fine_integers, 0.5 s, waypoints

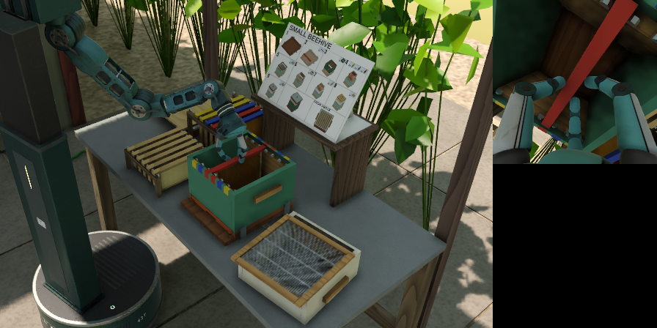R 302 -526 201, -4 -23 -97, 22 95 -23, 36, tips 0 -26 153, 23 13 152, -23 13 153. Base. Camera -912 -1509 1360, 63 49 -61, 62 -79 1
30237,-52613,20083,-3486,-30838,3620,3648,0,-2642,15257,2300,1328,15230,-2308,1332,15264,0,0,0

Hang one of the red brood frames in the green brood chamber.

30637,-52020,21376,-3487,-30835,3611,3464,0,-2450,15262,2308,1275,15219,-2280,1309,15262,0,0,1
